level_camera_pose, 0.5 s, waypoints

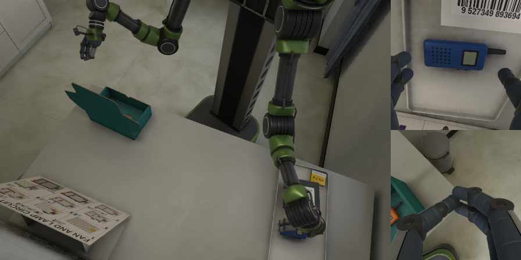R -445 923 874, -50 82 -27, -48 -1 88, 0, tips 0 -4 144, 12 4 146, -12 4 146. L 426 1062 177, 0 100 0, 99 0 -17, 111, tips 0 65 146, 12 -64 147, -12 -63 147. Base. Camera 1904, 4 87 49, 100 -4 0
R389731469450582473452499588000t500500500i500500500m500500500 L606766294500600500599500483111t500500500i500500500m500500500 B500500500

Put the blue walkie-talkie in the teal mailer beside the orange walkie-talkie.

Ri500499499m500499499 L606776295501600500598499482111
